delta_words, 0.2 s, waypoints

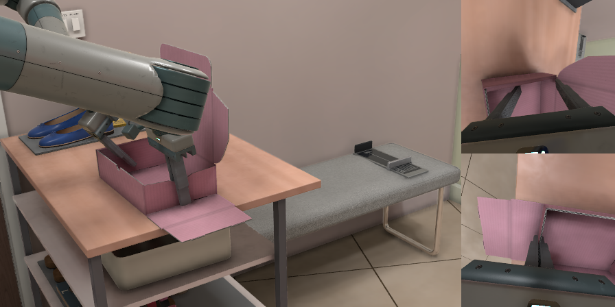R -129 570 1236, 12 99 8, -53 0 85, 2. L -240 520 1449, 50 79 37, 57 -62 54, 93. Base. Camera 1331, -2 36 93, 100 5 0

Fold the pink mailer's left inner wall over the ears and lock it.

R right 7 down 19 near 9 tipnear 1 close 2 L left 15 down 2 away 26 tipaway 2 ccw 1 tipleft 2 open 1
